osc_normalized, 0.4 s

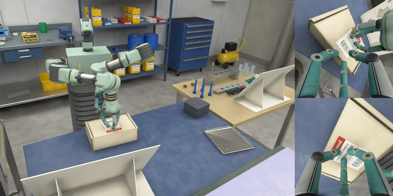R 587 23 92, 3 0 -100, -100 -7 -3, 20, tips 0 -18 146, 16 9 147, -16 9 147. L 479 20 116, 72 3 -70, 70 3 72, 30, tips 0 23 146, 20 -12 147, -20 -11 146. Base. Camera 1527 -178 764, -82 33 -47, 36 93 4

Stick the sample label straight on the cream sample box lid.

[0.000, 0.000, 0.000, 0.000, 0.000, 0.000, 0.64, 0.000, 0.000, 0.000, -0.004, 0.007, -0.001, 0.000, 0.000, 0.000, -0.122, 0.292, 0.129, -0.015, 0.285, 0.009, 0.58, 0.000, 0.000, 0.000, 0.000, 0.000, 0.000, 0.000, 0.000, 0.000, 0.000, 0.000, 0.000]
